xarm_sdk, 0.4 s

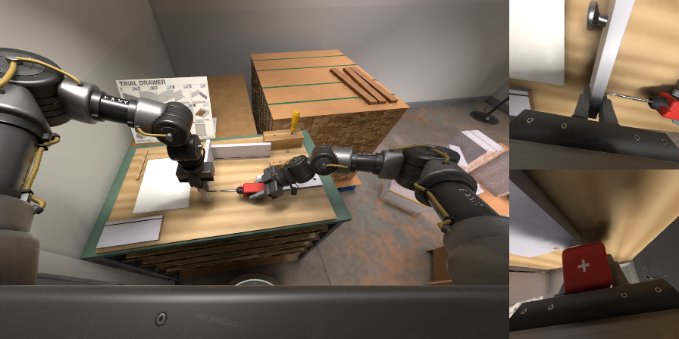R 467 7 937, -3 77 -63, -100 -5 -1, 42. L 459 191 975, -1 0 -100, 6 -100 0, 16. Base. Head 0 52. Camera 125 0 1515, 61 0 -79, 0 -100 0
right.set_servo_cartesian([467.2, 6.8, 936.5, -179.2, 50.6, -86.5])
right.set_gripper_position(323)
left.set_servo_cartesian([458.8, 191.1, 975.1, 179.9, 0.3, 3.7])
left.set_gripper_position(122)
base.move(0.0, 0.0, 0.0)
head.move(0.0, 52.1)

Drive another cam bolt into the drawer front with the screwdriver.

right.set_servo_cartesian([466.6, 13.9, 937.9, -179.9, 51.0, -87.3])
right.set_gripper_position(245)
left.set_servo_cartesian([459.2, 183.0, 974.8, 178.4, 0.0, 3.6])
left.set_gripper_position(3)
